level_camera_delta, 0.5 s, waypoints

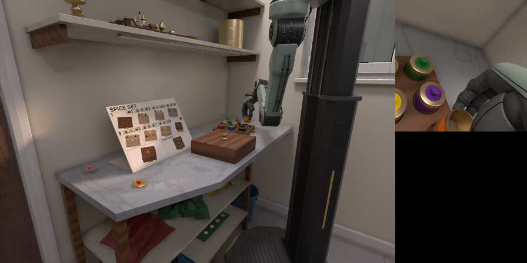R 361 307 1496, 0 100 0, -24 0 97, 44, tips 20 24 149, 31 86 150, 8 87 150, -14 51 67. Base. Camera 402, 0 27 96, 100 0 0

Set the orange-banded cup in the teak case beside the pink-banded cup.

R499539501500500500485t501512498i499494499m500494499r500500500 B500500500
